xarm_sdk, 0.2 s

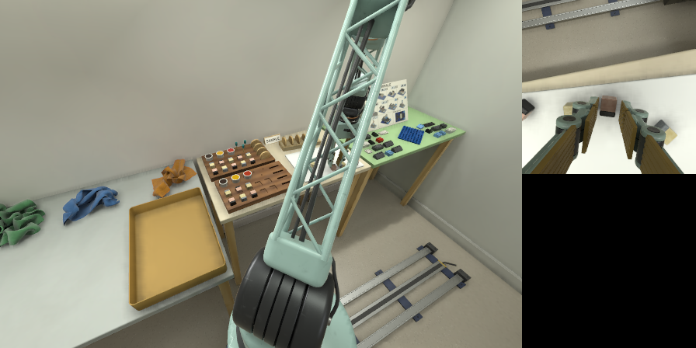R 18 -796 61, 0 0 -100, 86 51 0, 33. Base. Camera 15 134 738, 31 -68 -67, -91 -41 0
arm.set_servo_cartesian([17.9, -796.4, 60.5, -179.9, 0.0, 120.6])
arm.set_gripper_position(160)
base.move(0.0, 0.0, 0.0)

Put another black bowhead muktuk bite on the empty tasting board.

arm.set_servo_cartesian([17.9, -796.5, 48.0, -179.8, 0.2, 120.6])
base.move(-0.1, 0.0, 0.0)
